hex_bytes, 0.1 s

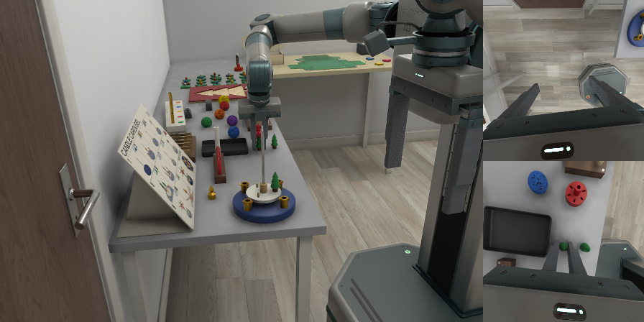R 35 523 1241, -2 97 23, 100 0 7, 20. L 243 281 518, 0 100 0, -22 0 97, 128. Base. Camera 541, -2 42 91, 100 4 0

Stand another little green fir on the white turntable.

7F17FF7B97FB80180DFFF800800800800800800000800800800
